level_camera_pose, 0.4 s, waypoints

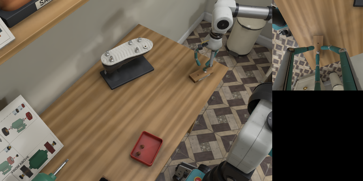R 366 982 867, -3 100 0, -5 0 100, 29, tips 0 -21 199, 18 10 200, -18 10 200. Base. Camera 1071, 2 81 58, 100 -3 0
R592745467497600500495500600029t500500500i500500500m500500500 B500500500

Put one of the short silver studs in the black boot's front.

R599752473500600500495500600029i501500500m500501500
